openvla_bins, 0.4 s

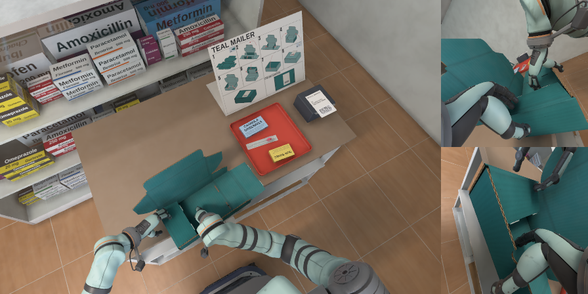R -35 263 951, 36 37 86, -72 -47 50, 80, tips 13 -6 103, 18 82 106, 3 90 105. L -189 260 897, 35 28 90, -46 88 -10, 42, tips 12 -11 104, 18 -66 105, 3 -63 105. Base. Camera 1719, 0 -42 -91

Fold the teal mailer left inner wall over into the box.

128 128 128 128 128 128 205 129 128 127 128 128 128 128 128 128 129 128 130 155 137 162 120 128 125 128 128 130 128 128 127 128 128 128 128
